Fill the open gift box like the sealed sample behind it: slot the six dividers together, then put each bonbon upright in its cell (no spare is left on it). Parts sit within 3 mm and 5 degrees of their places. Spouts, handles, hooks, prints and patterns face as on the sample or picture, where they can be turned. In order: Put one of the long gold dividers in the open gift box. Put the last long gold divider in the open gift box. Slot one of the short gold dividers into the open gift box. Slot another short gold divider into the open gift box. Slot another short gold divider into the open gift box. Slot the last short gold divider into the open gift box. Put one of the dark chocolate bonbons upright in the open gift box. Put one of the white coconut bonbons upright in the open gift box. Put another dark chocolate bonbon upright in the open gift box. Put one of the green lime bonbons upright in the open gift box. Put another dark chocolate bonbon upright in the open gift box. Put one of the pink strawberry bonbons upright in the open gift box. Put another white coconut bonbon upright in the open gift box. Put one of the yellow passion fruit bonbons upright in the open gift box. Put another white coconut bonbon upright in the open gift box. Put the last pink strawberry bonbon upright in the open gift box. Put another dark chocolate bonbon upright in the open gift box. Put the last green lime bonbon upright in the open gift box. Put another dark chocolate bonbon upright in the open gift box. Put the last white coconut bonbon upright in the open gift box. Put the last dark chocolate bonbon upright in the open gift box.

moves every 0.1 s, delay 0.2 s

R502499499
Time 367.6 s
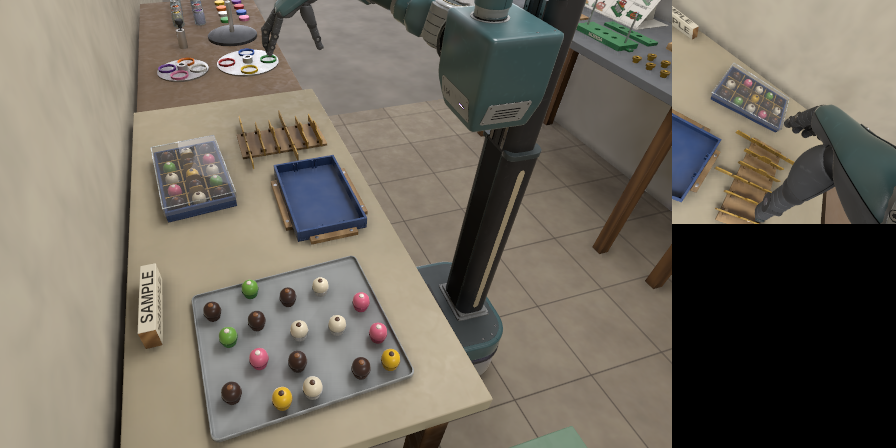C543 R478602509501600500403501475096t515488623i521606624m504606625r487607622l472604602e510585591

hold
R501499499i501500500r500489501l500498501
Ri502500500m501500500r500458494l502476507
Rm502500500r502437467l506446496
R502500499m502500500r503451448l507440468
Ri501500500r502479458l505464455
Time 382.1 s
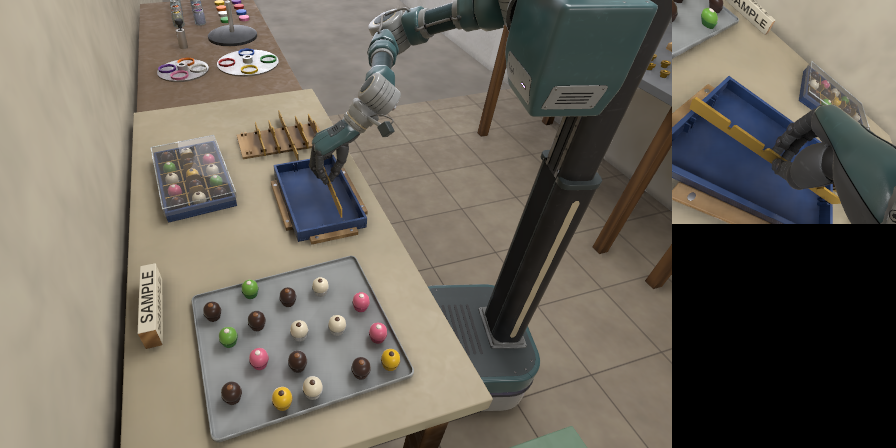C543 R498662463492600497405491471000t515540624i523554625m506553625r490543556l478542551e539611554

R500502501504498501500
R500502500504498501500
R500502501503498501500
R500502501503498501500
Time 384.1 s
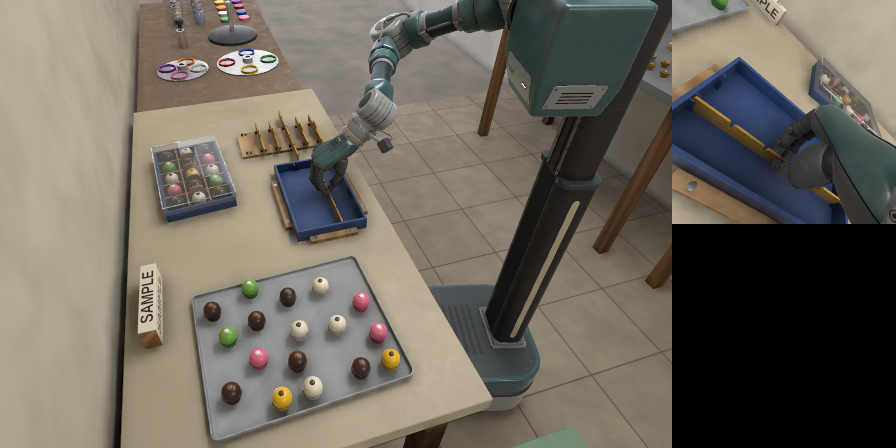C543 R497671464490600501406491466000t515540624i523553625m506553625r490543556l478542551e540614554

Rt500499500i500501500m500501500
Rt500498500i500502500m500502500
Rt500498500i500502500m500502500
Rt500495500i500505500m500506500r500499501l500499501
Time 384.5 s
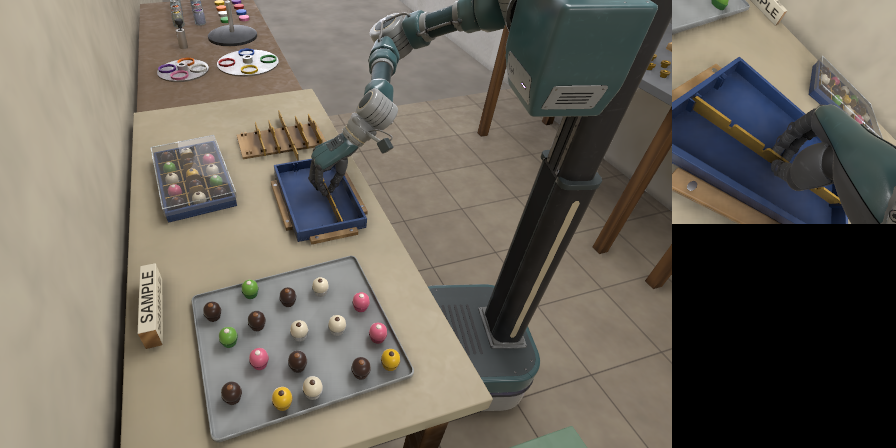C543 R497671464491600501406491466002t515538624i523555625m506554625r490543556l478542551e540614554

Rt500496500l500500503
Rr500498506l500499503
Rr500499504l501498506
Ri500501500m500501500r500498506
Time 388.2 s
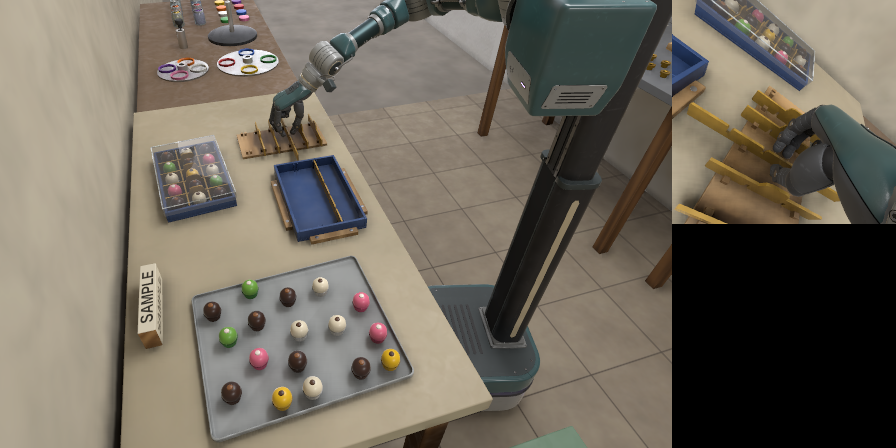C543 R468670529492600497405491471014t515532624i523561625m506561625r490540566l479539559e559596582

Rt500504500i500496500m500495500
hold
Rt500504500i500496500m500495500
Rt500504500i500496500m500495500
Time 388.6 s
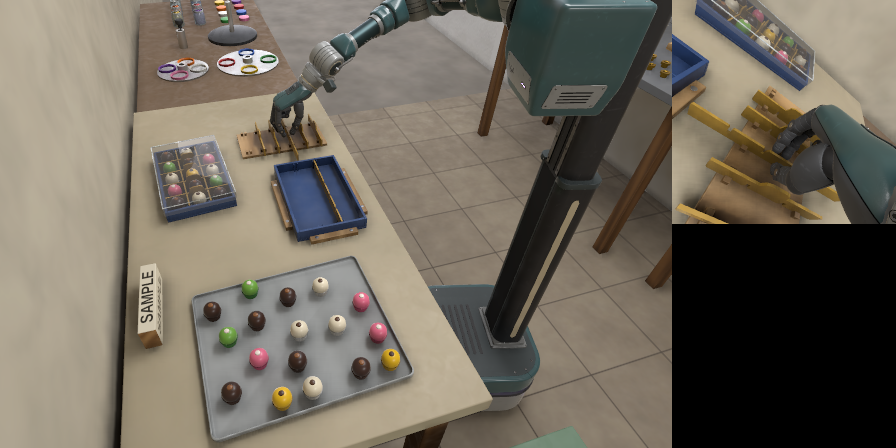C543 R468670529492600497405491471008t515535624i523558625m506558625r490540566l479539559e559597582

Rt500504500i500496500m500495500
Rt500502500i500496500m500498500
Rt500502499i500499500
Rt501508497i499498499m500496498r500500499l500500499
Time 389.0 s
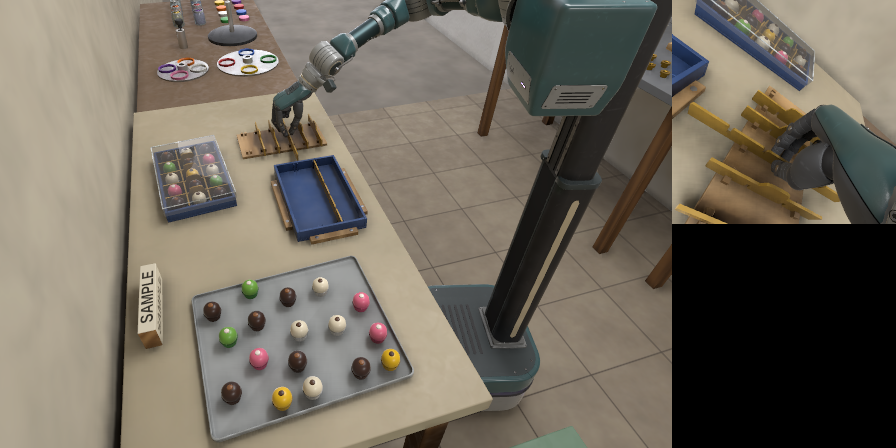C543 R468670529492600497405491471001t515538624i523554625m506554626r490540566l479539559e559597582

Rt501513495i499496497m499494496r500500497l500500497
Rt501514495i499495497m499493496
Ri499494498r500500497l501501497
Rr500500497
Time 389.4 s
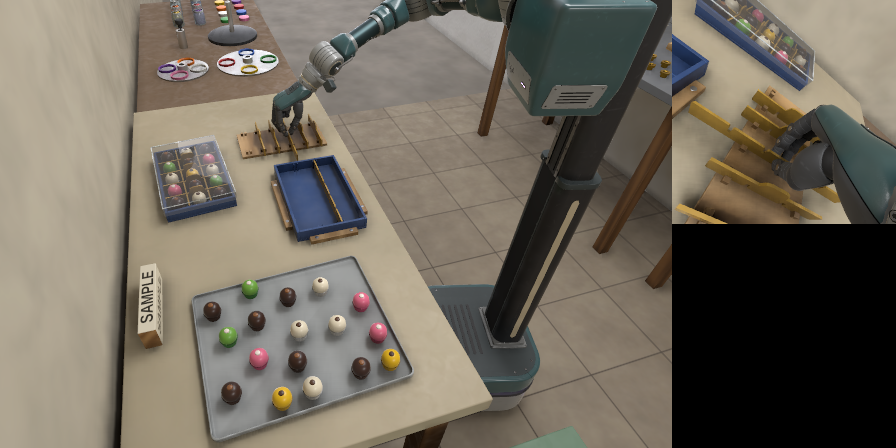C543 R468670529492600497405491471000t515539624i523553625m506553625r490540564l479539557e559597582

Rl501501498
Rr500500497l500500498
hold
R501494499r500501497l500500498
R501485499
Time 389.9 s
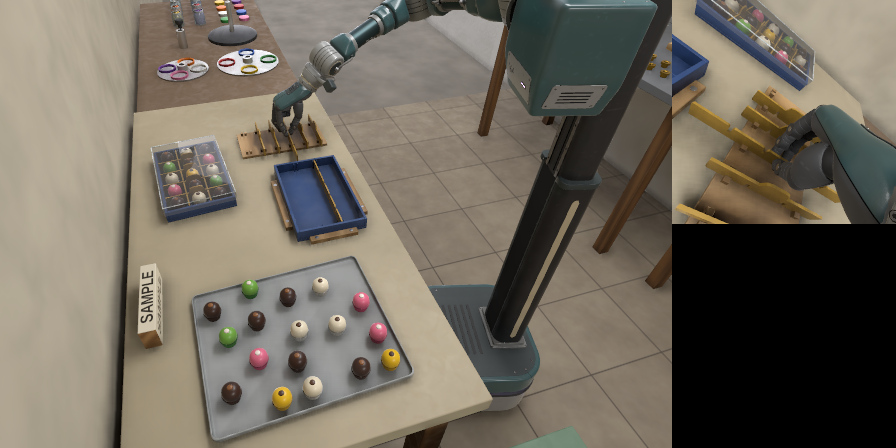C543 R468670529492600497405491471000t515540624i523553625m506553625r490540560l479540554e559597582

R502473496
R504461491501500500500r500501499l500501499
R507463478
R511476460e489494494
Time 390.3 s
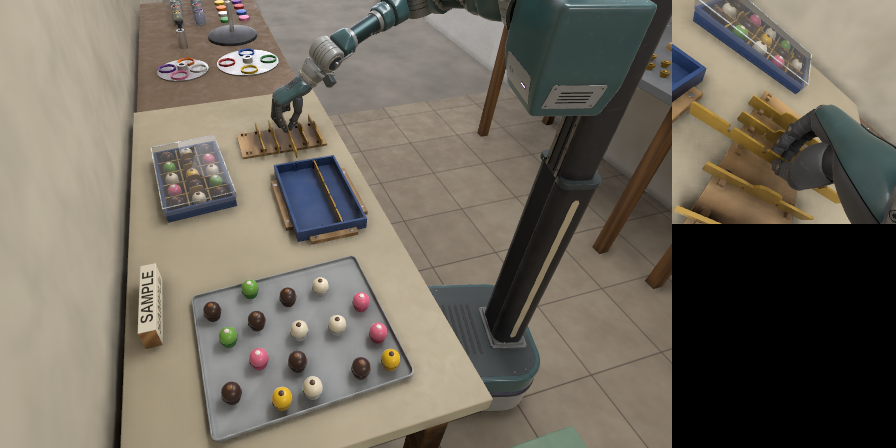C543 R468665529492600497405491471000t515540624i523553625m506553625r490541557l479540552e560595583

R515492447r500501499l500501499e483504487
R516497443e480509483
R516499443
R516499443
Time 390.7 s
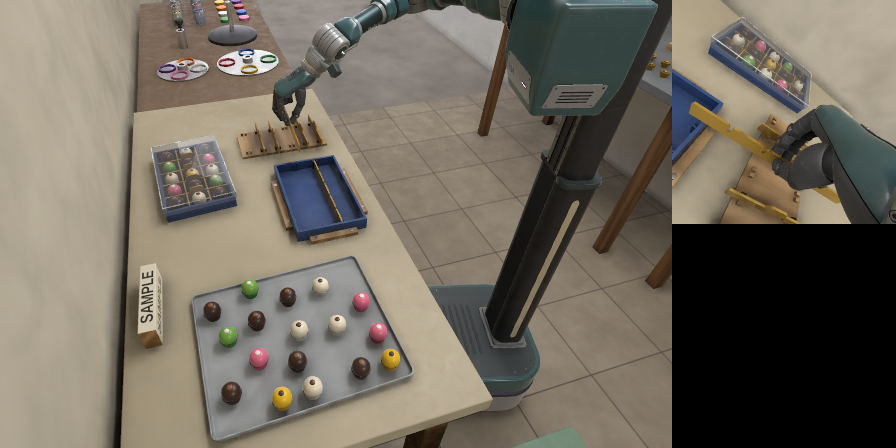C543 R471655515492600498405491470000t515540624i523553625m506553625r490542556l478542551e556592581

R516500443499500500500
R516500443
R516500443
R516499443
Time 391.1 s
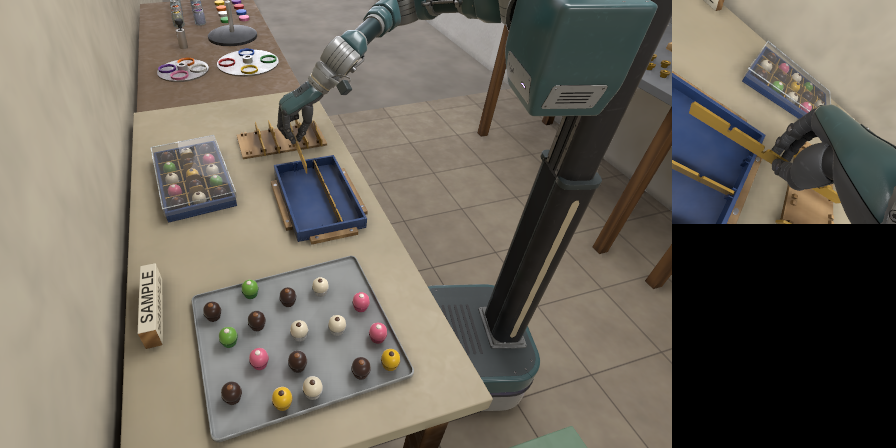C543 R477655493492600498405491471000t515540624i523553625m506553625r490542556l478542551e547598572

R515503446
R514509451
R511515463
R507519480
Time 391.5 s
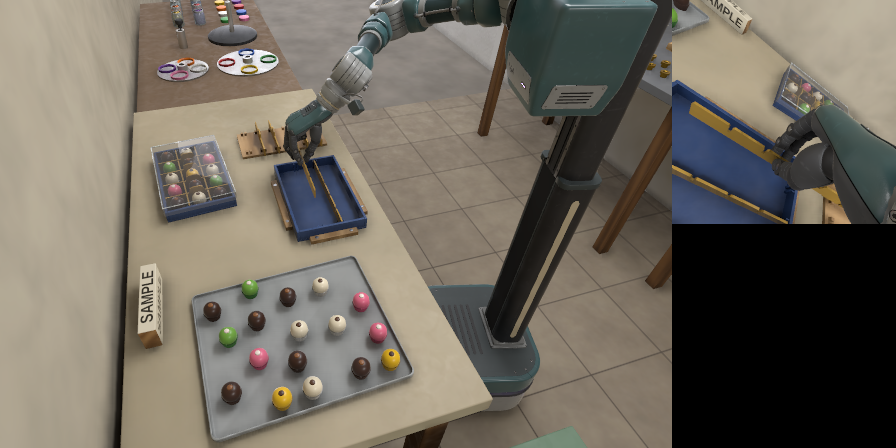C543 R483655470492600497405491470000t515540624i523553625m506553625r490542556l478542551e538603558

R503515493
R501509499
hold
hold
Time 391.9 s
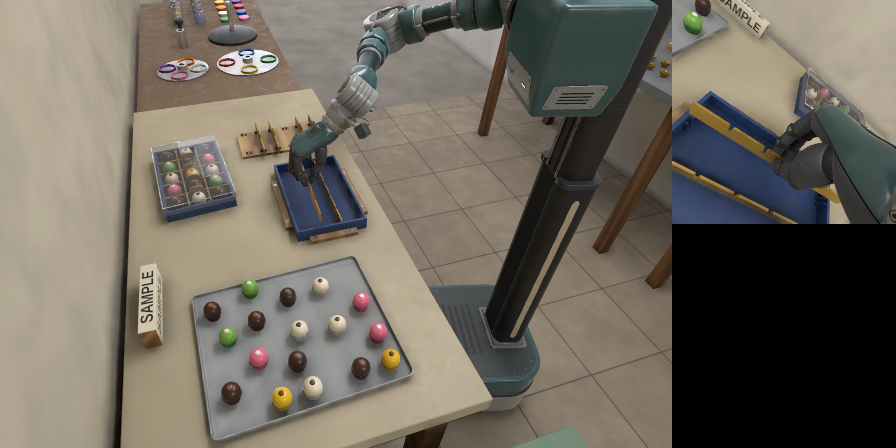C543 R485662460492600497405491470000t515540624i523553625m506553625r490542556l478542551e535608550

R501499499
hold
R501500500501500501500
R501501499501499501500
R501502499502499502500
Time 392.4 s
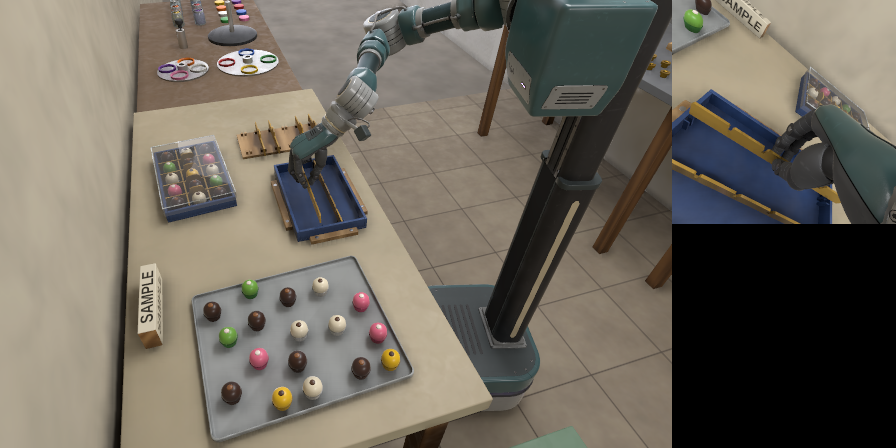C543 R485662460492600497405491470000t515540624i523553625m506553625r490542556l478542551e535608549

R500502499
R501503499501499501500
R501504499
R501505498
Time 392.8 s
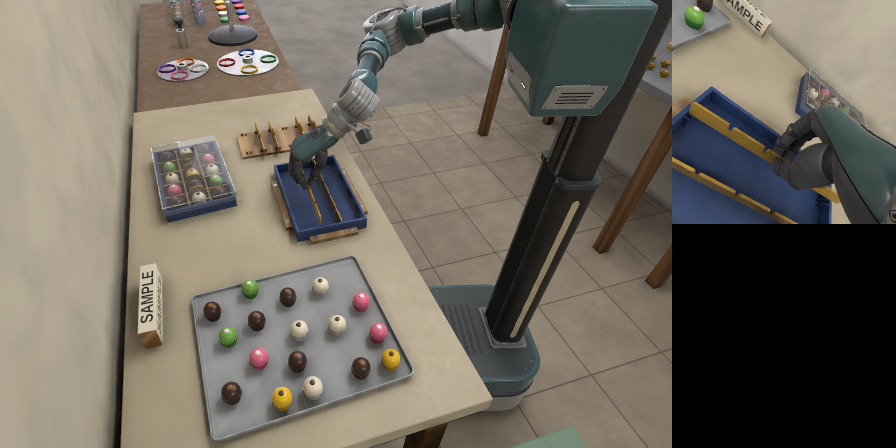C543 R485663460490599499405490469000t515540624i523553625m506553625r490542556l478542551e535609549

R501505497
R502506497
R501508499499500500500
R501510500498500500500
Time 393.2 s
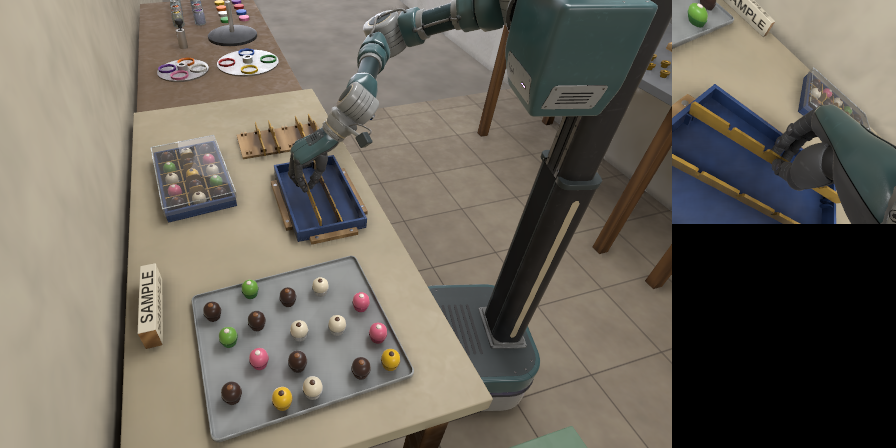C543 R485665460490599499406490468000t515540624i523553625m506553625r490542556l478542551e535610548

R501511501497500499500
R501510500
R500508500
R501505499
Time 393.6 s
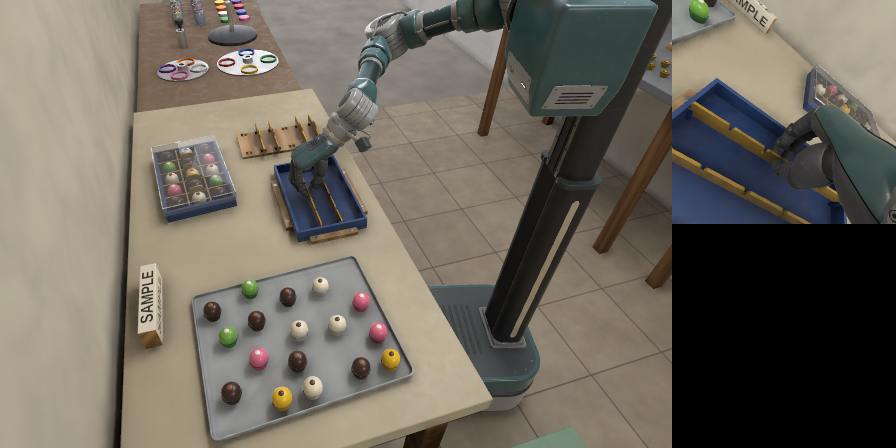C543 R485669460490599497406490469000t515540624i523553625m506553625r490542556l478542551e536611549

hold
hold
hold
Rt501509497i499495498m500495498
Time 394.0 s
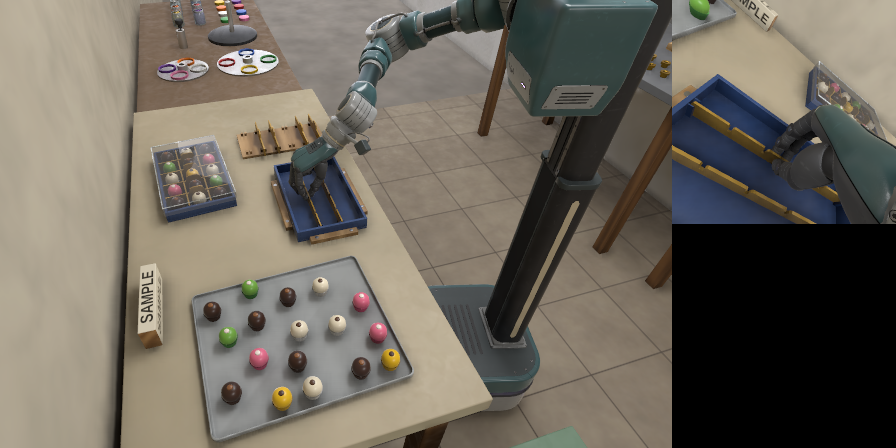C543 R485671460491599496406490469000t515540624i523553625m506553625r490542556l478542551e537612549

Rt500503499i500498499m500498499
Rt500499500i500501500m500501500
Rt500499500i500502500
Rt500498500i500502500m500502500
Rt500498500i500502500m500503500
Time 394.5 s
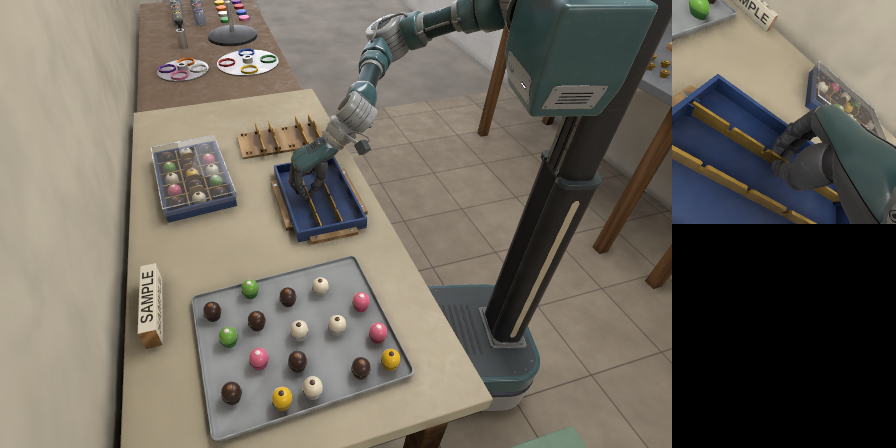C543 R485671460491599496406490469001t515538624i524554625m506554625r490542556l478542551e537612549

Rt500496500i500505500m500506500r500499502l500499501
Ri500505500r500497503
Rr500499506l501498505
Rr500499504l501499503
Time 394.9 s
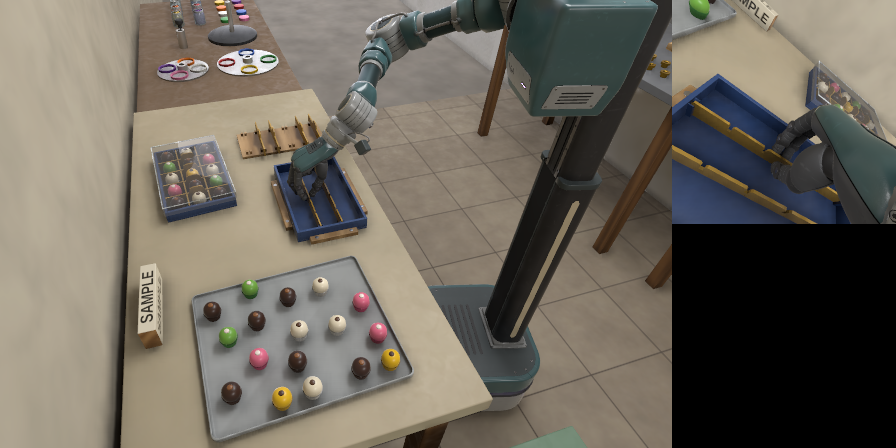C543 R485671460491599496406490469009t515535624i524558625m506559625r490541557l478542551e537612549

Rt500499500m500501500r500500503l501499505
Rr500500502l500499504
R501498499r500500502l500499504
R501490499r500500502l500500502
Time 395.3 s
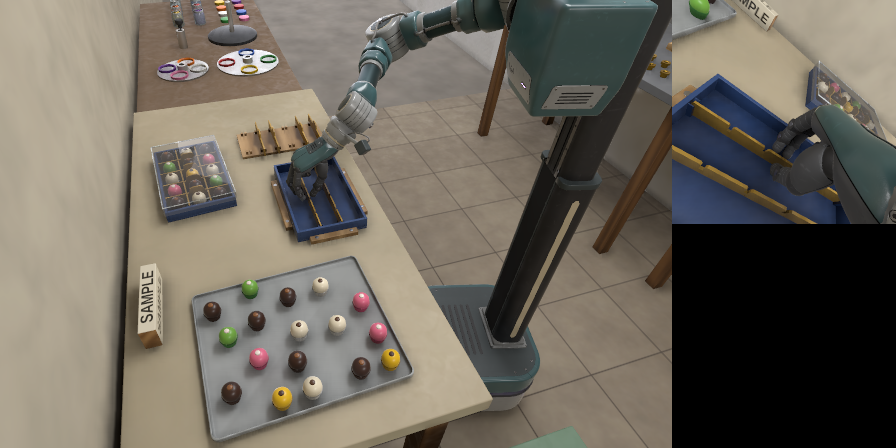C543 R485671460491599496406490469013t515533624i524561625m506561625r490540562l479540556e537612549

R500480500r500500502
R497468505
R493462513r500500502
R484471528
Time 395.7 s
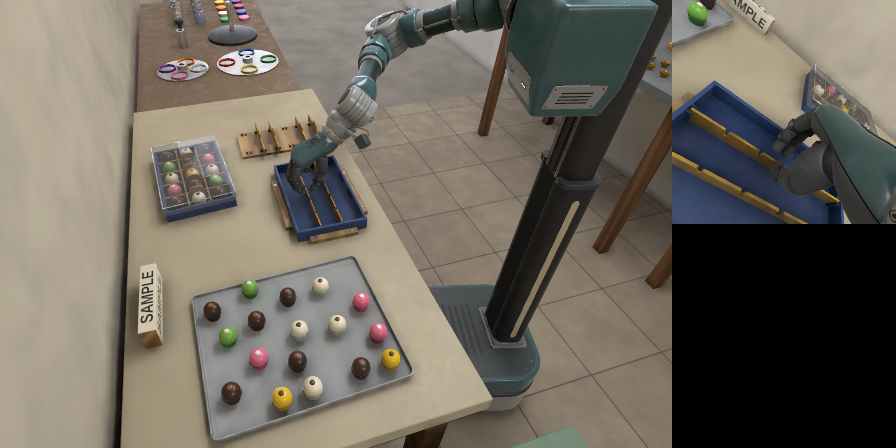C543 R485666460491599496406490469013t515533624i524561625m506561625r490540565l478539559e536611550

R477486541
R472497549500501500500
R471499549500501500500
R472499548
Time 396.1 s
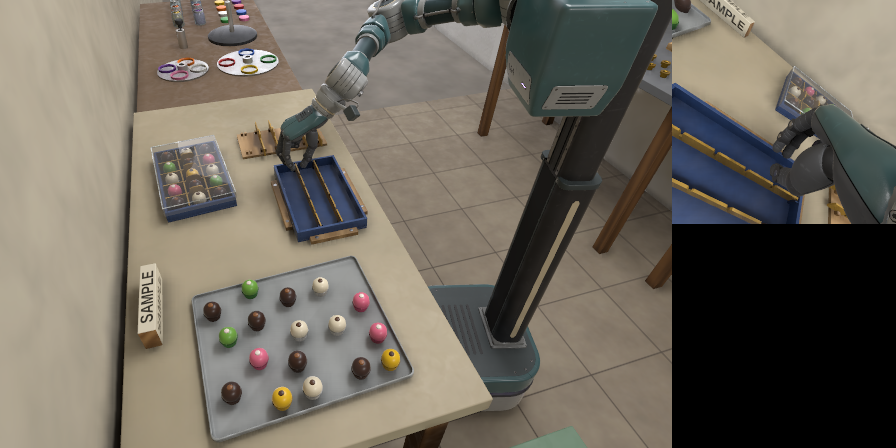C543 R479657470491599496406490469013t515533624i524561625m506561625r490540566l479539559e538603558

R472499548
R472500548501500500500
R472500549
R472499549501501500500
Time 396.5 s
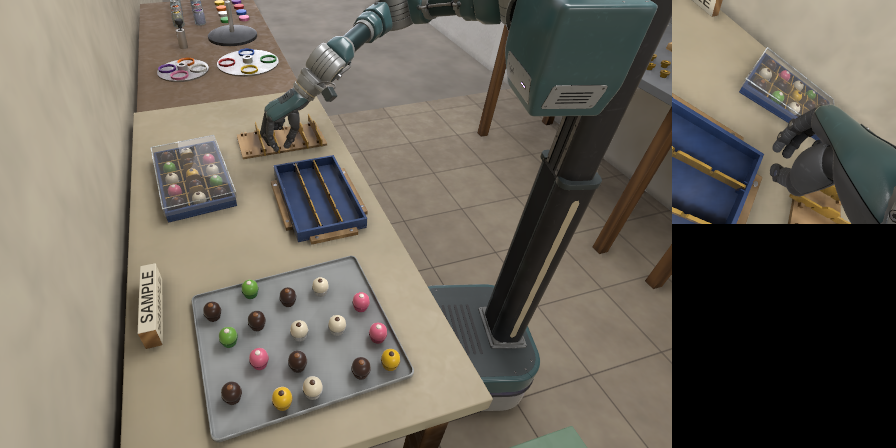C543 R466657493491600496405490470013t515533624i524561625m506561625r490540566l479539559e543598567

R472500548
R473502545
R476506540500500500500
R485512526
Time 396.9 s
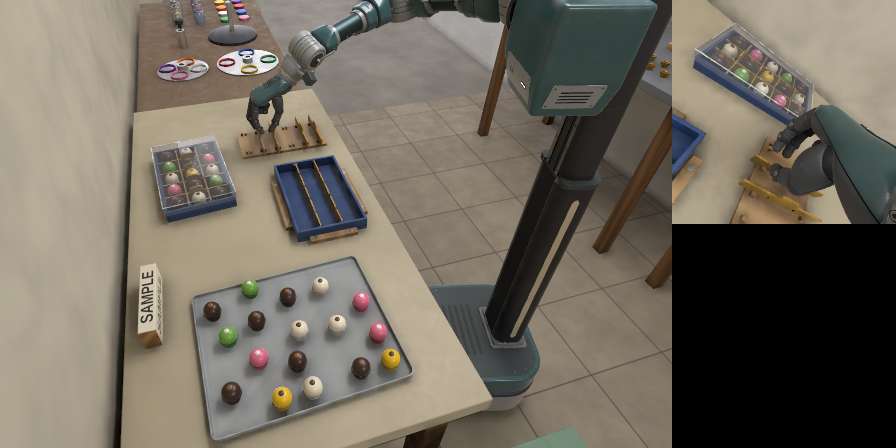C543 R455657513491600497405491470013t515533624i524561625m506561625r490540566l479539559e546594572

R494515512
R500512501
R501504499
hold
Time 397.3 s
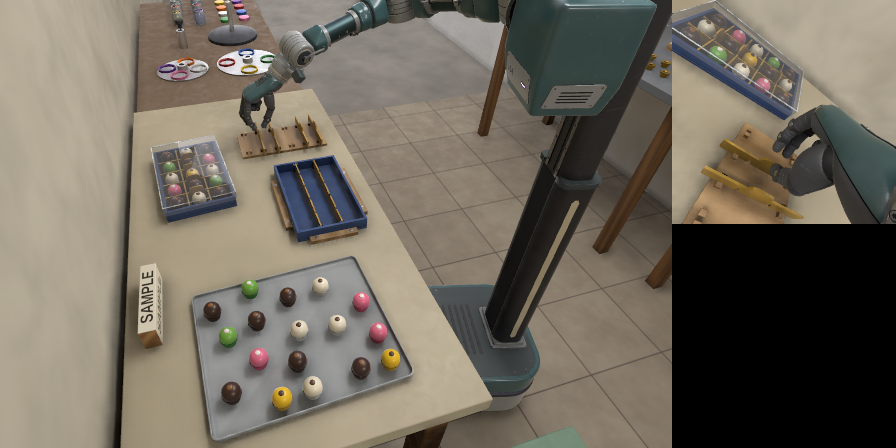C543 R449662523492600497405491470013t515533624i524561625m506561625r490540566l479539559e546595572

hold
hold
hold
R502499499
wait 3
R501504499
R500509500501501499500
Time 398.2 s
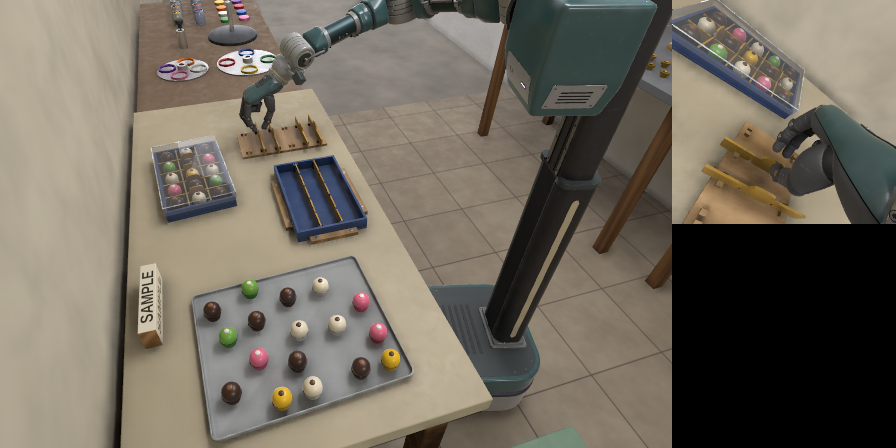C543 R449662523491600497405491470013t515533624i524561625m506561625r490540566l479539559e546595572

R500512500
R500510499
R501506500
hold
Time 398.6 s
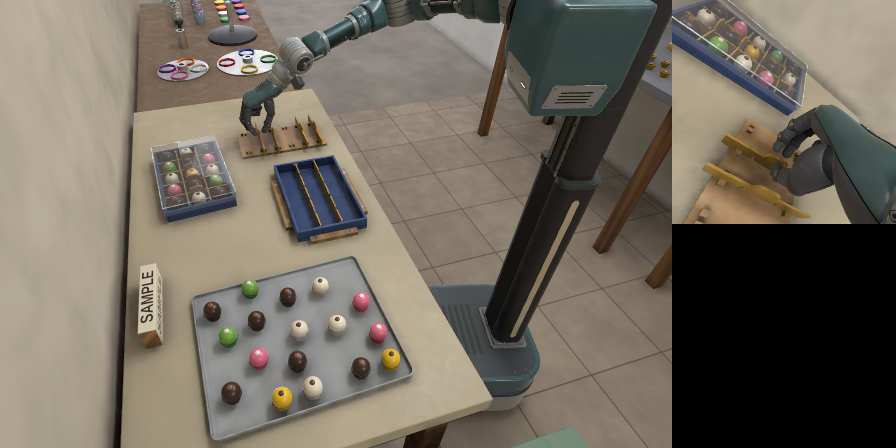C543 R449666523492600498405492471013t515533624i524561625m506561625r490540566l479539559e545596570

hold
Rt500502500i500498500m500497500
Rt500504500i500496500m500495500
Ri500496500m500495500
Rt500504500i500496500m500495500
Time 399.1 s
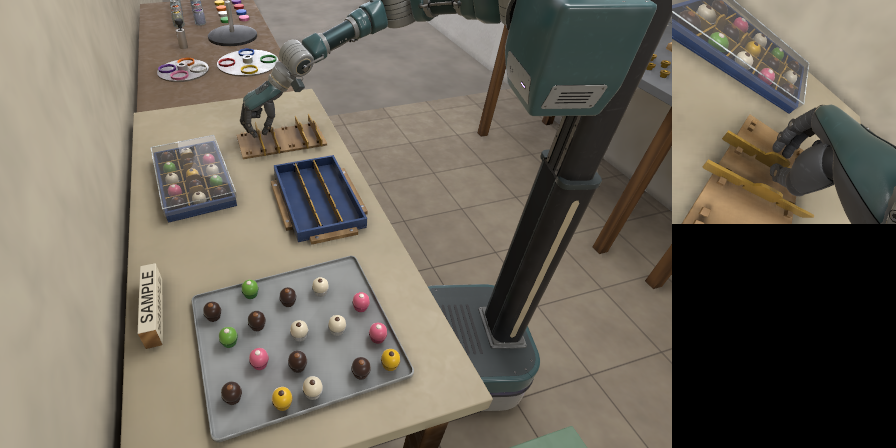C543 R449667523492600498405492471012t515533624i524560625m506561625r490540566l479539559e545597570

Rt500503500i500496500m500495500
Rt500503500i500496500m500495500
Rt500500501i500495500m500499499
Rt500504498i499499499m500498498r500500499
